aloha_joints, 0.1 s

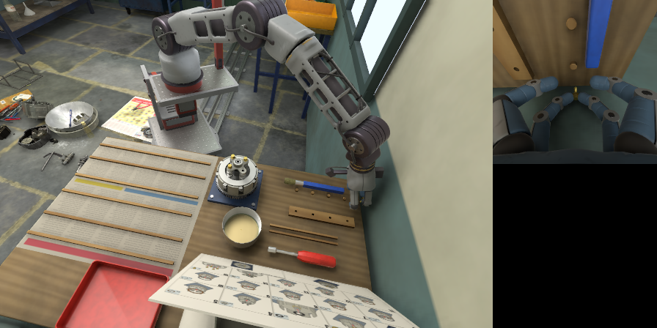R joints -20 64 54 14 47 -132, 1038 326 23, 19 26 -95, -81 59 0, 42, tips 18 -30 131, 18 28 130, -18 12 146, -18 -10 146. Torso joints 391. Camera 1223 -175 626, -56 31 -77, 43 90 5
[-0.357, 1.114, 0.944, 0.241, 0.824, -2.299, 0.34, 0.018, -0.030, 0.131, 0.018, 0.028, 0.130, -0.018, 0.012, 0.146, -0.018, -0.010, 0.146, 0.391]

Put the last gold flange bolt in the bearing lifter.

[-0.356, 1.105, 0.946, 0.239, 0.831, -2.297, 0.34, 0.018, -0.030, 0.131, 0.018, 0.028, 0.130, -0.018, 0.006, 0.144, -0.018, -0.004, 0.144, 0.391]
